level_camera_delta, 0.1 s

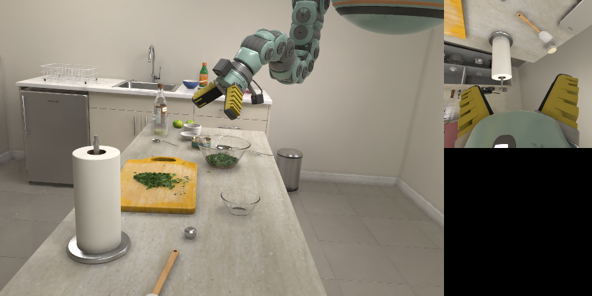R -13 168 837, -53 74 -40, 61 1 -79, 87. Camera 504, 2 29 96, 100 -7 0

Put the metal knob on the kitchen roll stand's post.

R498498512497505502501
